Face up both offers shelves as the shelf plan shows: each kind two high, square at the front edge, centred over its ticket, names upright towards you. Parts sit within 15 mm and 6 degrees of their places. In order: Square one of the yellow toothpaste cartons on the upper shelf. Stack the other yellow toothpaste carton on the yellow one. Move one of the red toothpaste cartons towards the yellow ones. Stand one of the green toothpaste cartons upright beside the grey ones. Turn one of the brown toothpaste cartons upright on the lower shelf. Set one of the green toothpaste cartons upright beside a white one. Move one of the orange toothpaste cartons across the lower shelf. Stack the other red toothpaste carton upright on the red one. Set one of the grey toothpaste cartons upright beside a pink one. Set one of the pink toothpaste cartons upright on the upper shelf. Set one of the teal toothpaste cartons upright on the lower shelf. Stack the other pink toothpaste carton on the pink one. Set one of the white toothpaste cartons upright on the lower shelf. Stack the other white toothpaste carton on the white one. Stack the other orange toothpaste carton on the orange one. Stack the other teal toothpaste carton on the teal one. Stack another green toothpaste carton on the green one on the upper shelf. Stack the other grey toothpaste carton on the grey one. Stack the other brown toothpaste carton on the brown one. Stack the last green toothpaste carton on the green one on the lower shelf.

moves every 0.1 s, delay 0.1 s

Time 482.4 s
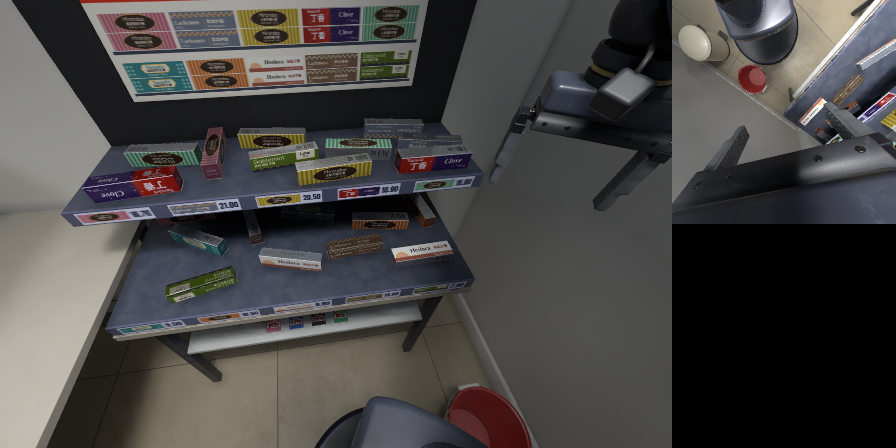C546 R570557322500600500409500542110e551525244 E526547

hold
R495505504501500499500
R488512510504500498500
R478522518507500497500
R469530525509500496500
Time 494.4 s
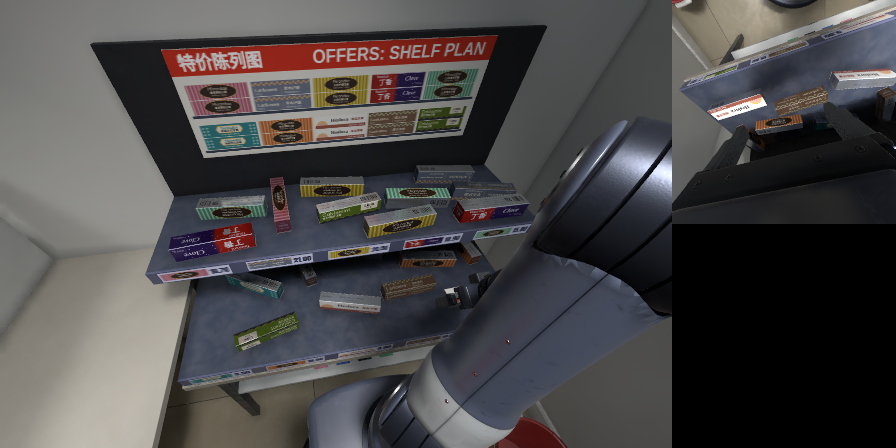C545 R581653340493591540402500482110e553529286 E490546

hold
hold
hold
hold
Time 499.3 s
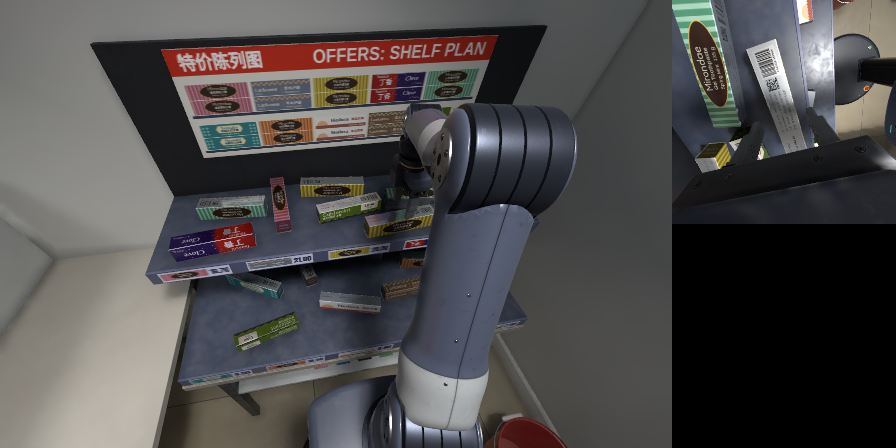C545 R546621387500600499526499404063e540534308 E490546

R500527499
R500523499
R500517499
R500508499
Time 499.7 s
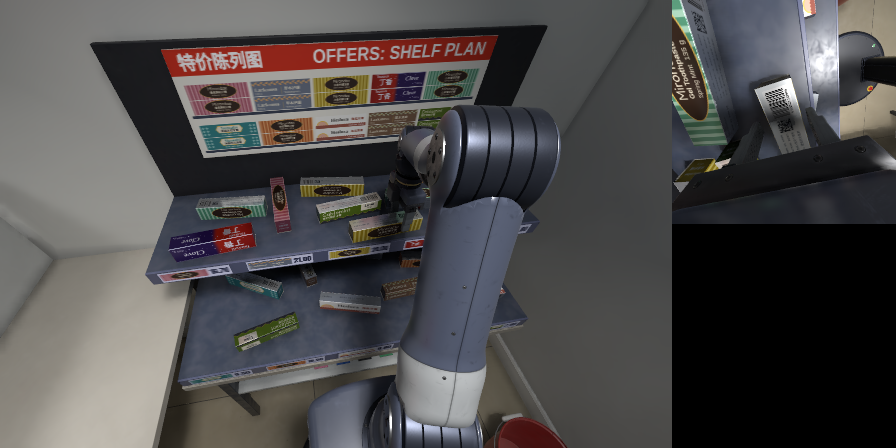C545 R546633387500600499526499403063e540536312 E490546

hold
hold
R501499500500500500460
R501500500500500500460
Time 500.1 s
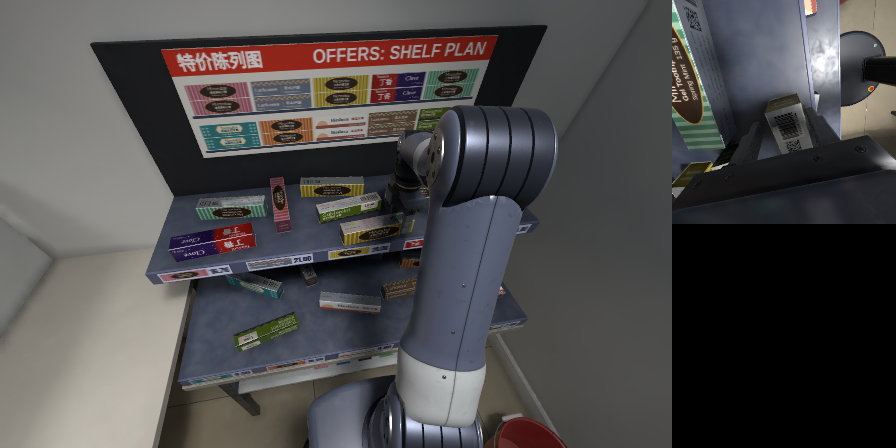C545 R546635387500600499526499403063e540537313 E490546

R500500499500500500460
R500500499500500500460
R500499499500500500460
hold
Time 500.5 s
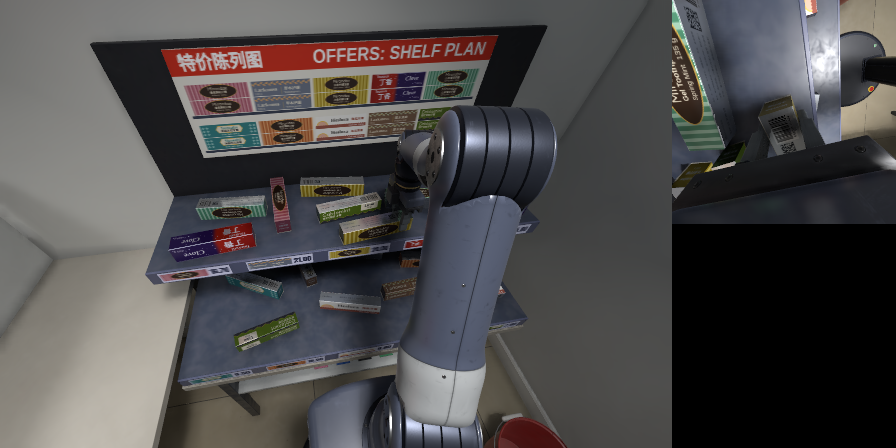C545 R546635387500600499526499403040e540537313 E490546

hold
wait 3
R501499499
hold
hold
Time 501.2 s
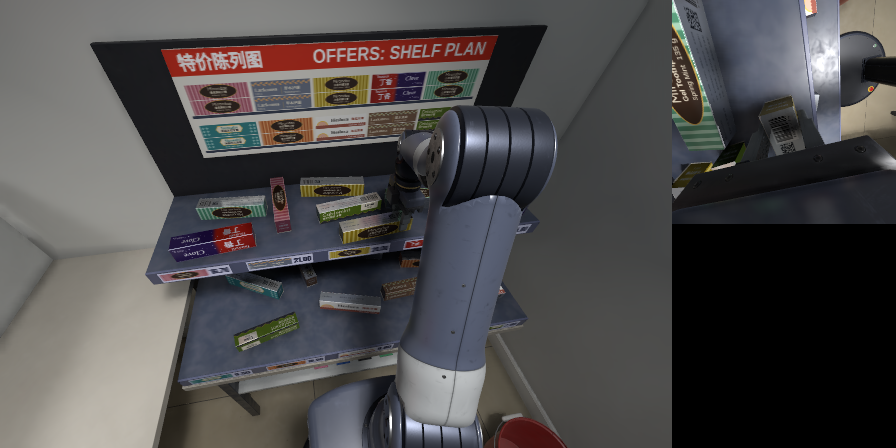C545 R546635387500600499526499403040e540537313 E490546

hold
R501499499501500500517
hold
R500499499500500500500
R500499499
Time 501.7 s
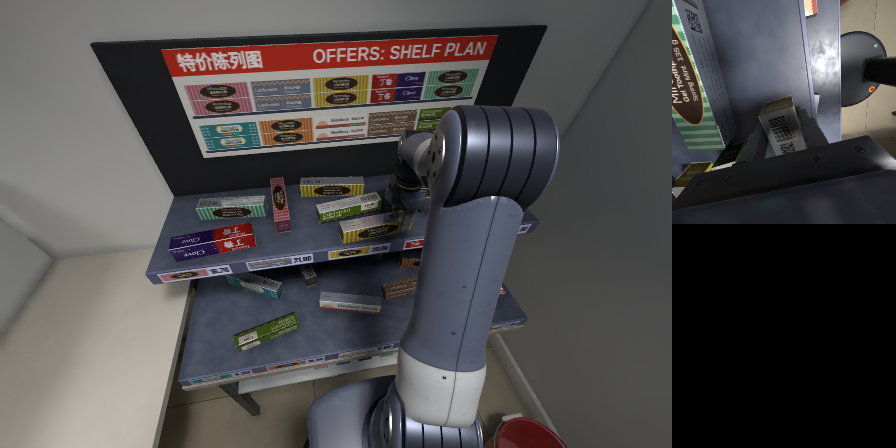C545 R546635387500600500526500403050e540537312 E490546

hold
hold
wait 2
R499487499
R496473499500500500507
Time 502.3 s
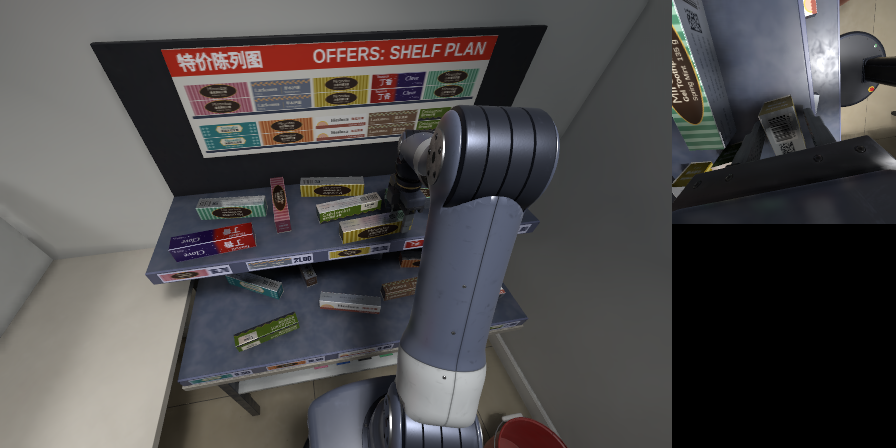C545 R546634386500600499526499403057e540537312 E490546

R488464496
R479464494501500500500
R468469491
R463480490
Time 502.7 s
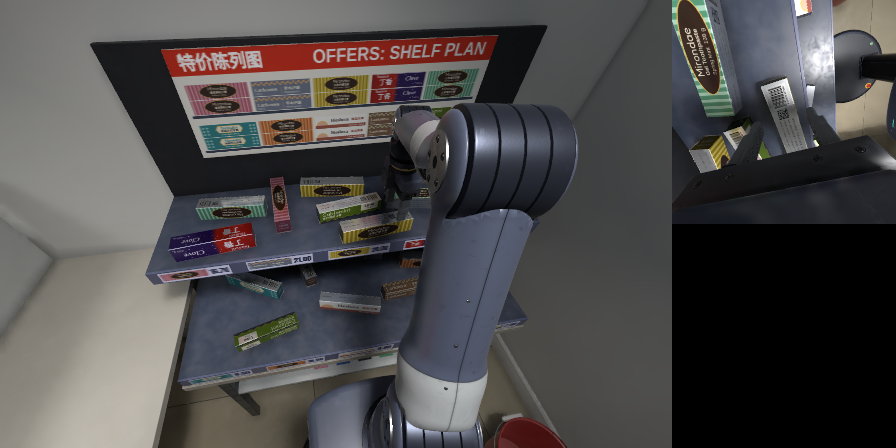C545 R539619385500600501526501403064e538533306 E490546

R471495492499500501500
R484508495
R494509497
hold
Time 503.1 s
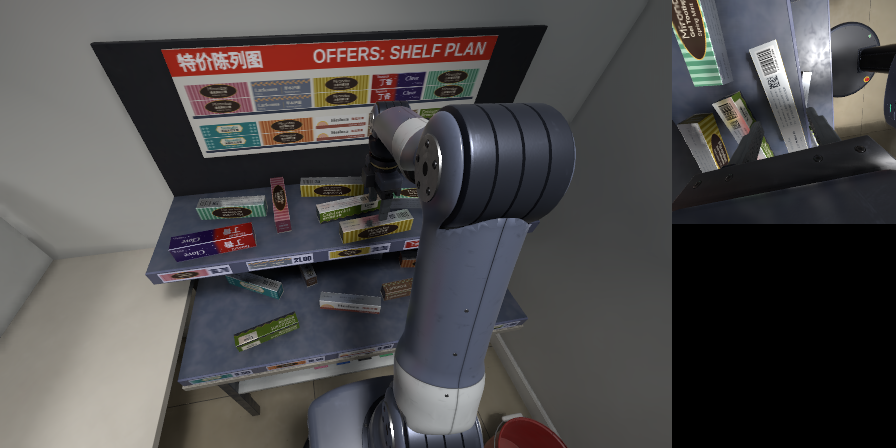C545 R529618382500600500526500403064e534532302 E490546

hold
hold
R499511498500499500500
R497523496
R498528497500499500500
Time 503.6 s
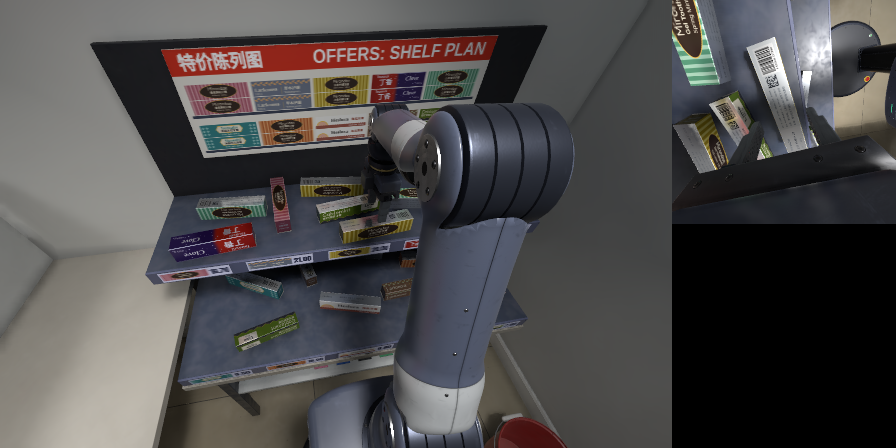C545 R528619382499600500526500403064e534532303 E490546

R499527499
R500523499
R501517499
R501508499
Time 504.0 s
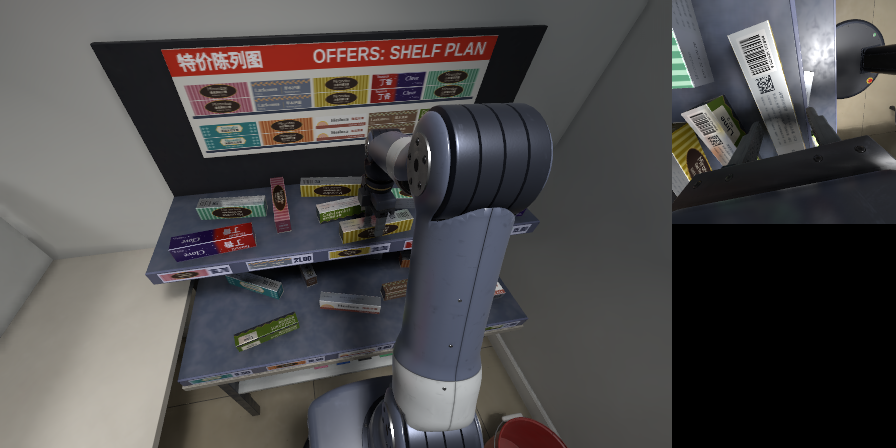C545 R528632381500600499527500404064e534534307 E490546

hold
hold
R500499500500500500460
R500500500500500500460
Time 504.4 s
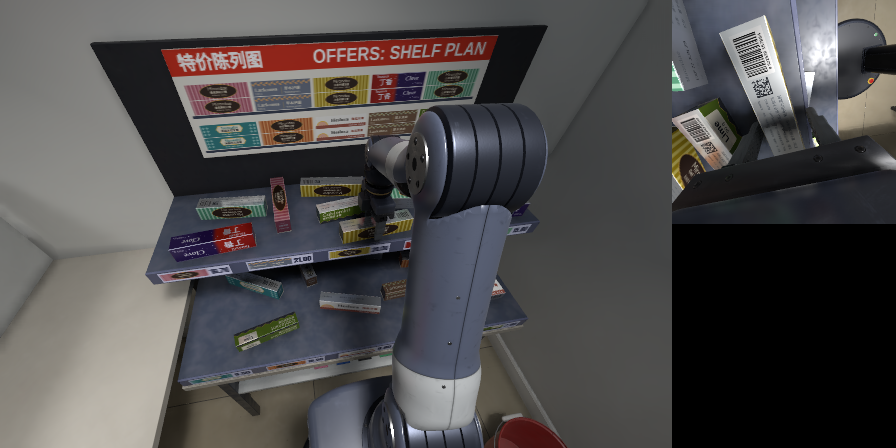C545 R528634381499600500527500404064e534534308 E490546

R501500499500500500460
R501500499500500500460
R501499499500500500460
R500499499500500500490
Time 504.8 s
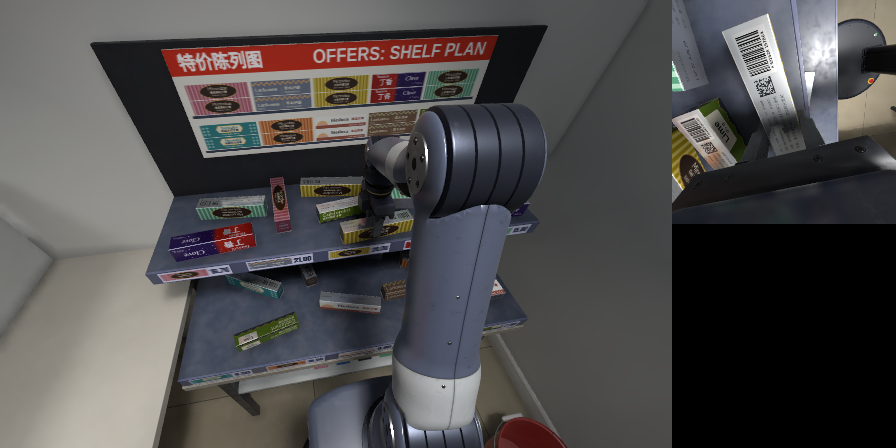C545 R528634381500600500527500404040e534534308 E490546

R500500499500500500490
R500500500500500500490
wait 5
R499491498
R495484497500501500500
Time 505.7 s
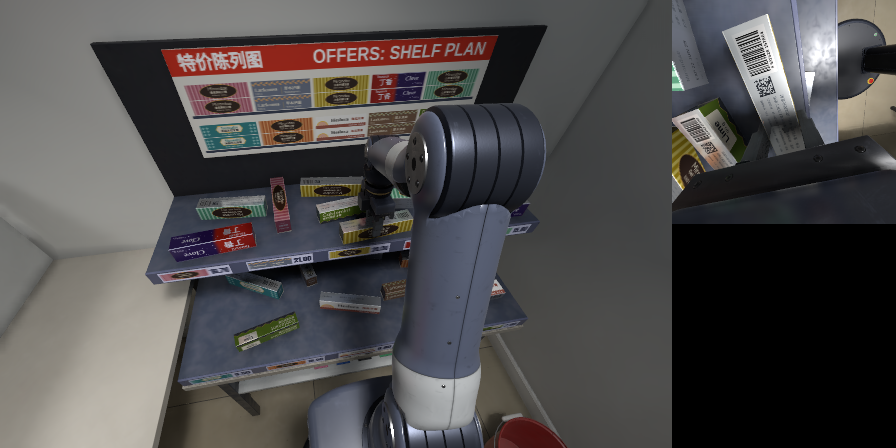C545 R528634381500600499527499404039e534534308 E490546

R488484494500504500500
R483489492500505500500
R488495494500503500500
hold
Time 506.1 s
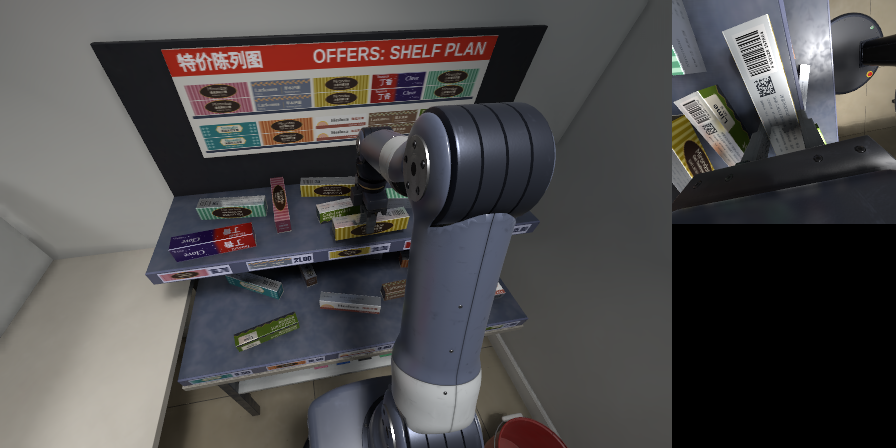C545 R522629378500600499522499402039e532533304 E490546

R500499499
hold
R499499499
R493501496500502500500
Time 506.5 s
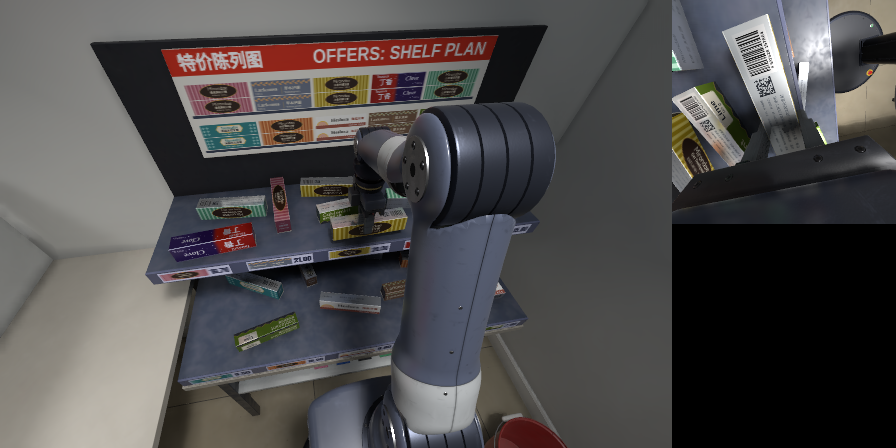C545 R521629378500600499522499402039e532533304 E490546

R487505493500504500500
R489510494
R495513497500501500500
R499510499
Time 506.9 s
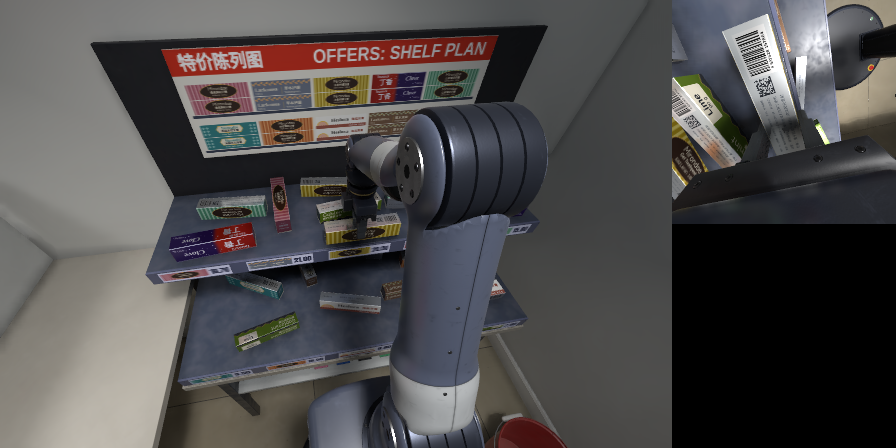C545 R517632376500600499518499402039e531533304 E490546

R501505499500500500518
hold
hold
hold
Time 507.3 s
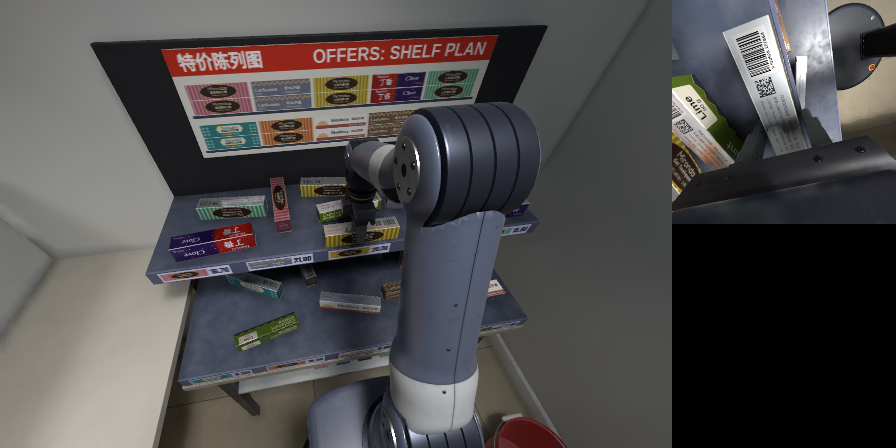C545 R517634376500600499518499402055e530533305 E490546

hold
hold
R500489500
R499479500
R496478503500501500500
